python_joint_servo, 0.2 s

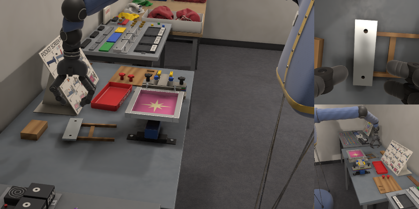R joints 97 14 -117 72 -67 14 -37, 916 -53 129, 0 1 -100, -99 -11 0, 52, tips 0 -38 169, 15 36 166, -15 36 166. Torso joints 781. Base. Camera 487 1347 801, 7 -90 -42, -99 -10 5
arm.servo_j([1.694, 0.246, -2.045, 1.253, -1.176, 0.248, -0.654])
arm.gripper.move(0.052)
arm.move_thumb(0.000, -0.038, 0.169)
arm.move_index(0.015, 0.036, 0.166)
arm.move_middle(-0.015, 0.036, 0.166)
torso.move(0.781)
base.move(0.000, 0.000, 0.000)

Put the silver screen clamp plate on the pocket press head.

arm.servo_j([1.652, 0.230, -2.056, 1.215, -1.144, 0.221, -0.666])
arm.gripper.move(0.057)
arm.move_thumb(0.000, -0.040, 0.165)
arm.move_index(0.015, 0.039, 0.167)
arm.move_middle(-0.015, 0.039, 0.168)
base.move(0.000, 0.000, 0.001)
